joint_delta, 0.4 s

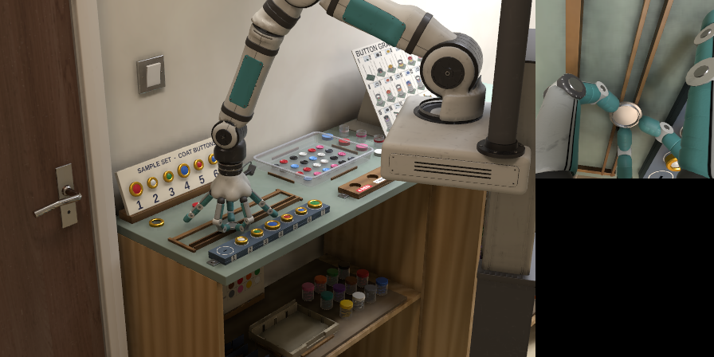R joints 1 57 101 0 21 -115, 565 -11 11, 0 0 -100, -41 91 0, 32, tips 0 -24 132, 110 -36 132, 15 20 132, -14 19 132, -110 -36 132. Torso joints 850. Base. Camera -89 1738 955, 28 -87 -40, -95 -30 -1

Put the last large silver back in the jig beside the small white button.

R488448534502514584485t500503499i493502506m498497499r502498498l510504508 B500500500
